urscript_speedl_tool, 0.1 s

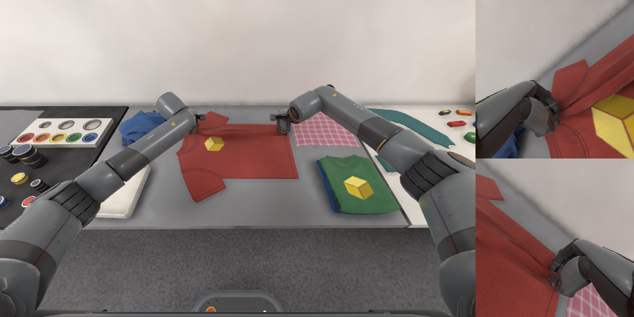R 182 533 593, 0 100 0, -1 0 100, 4, tips 18 41 120, 25 60 123, 6 63 123, -14 62 121. L -183 533 595, 0 100 1, 0 1 -100, 0, tips 18 -45 119, 25 -61 123, 6 -62 123, -14 -62 121. Base. Head 0 50. Camera 1328, 0 76 64, 100 0 0

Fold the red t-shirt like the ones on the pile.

speedl(in_tool([0.000, 0.000, 0.000, 0.00, 0.00, 0.00]), a=5) # right
rq_move(232) # right
set_thumb([-0.010, -0.019, 0.004]) # right
set_index([0.000, 0.010, -0.001]) # right
set_middle([0.000, 0.000, 0.000]) # right
set_ring([0.000, 0.000, 0.000]) # right
speedl(in_tool([0.000, 0.000, 0.000, 0.00, 0.00, 0.00]), a=5) # left
rq_move(242) # left
set_thumb([-0.003, 0.023, 0.017]) # left
set_index([-0.001, -0.025, 0.017]) # left
set_middle([0.000, -0.015, 0.017]) # left
set_ring([0.000, 0.000, 0.000]) # left
set_base([0.000, 0.000, 0.00])
set_head([0.00, 0.00])
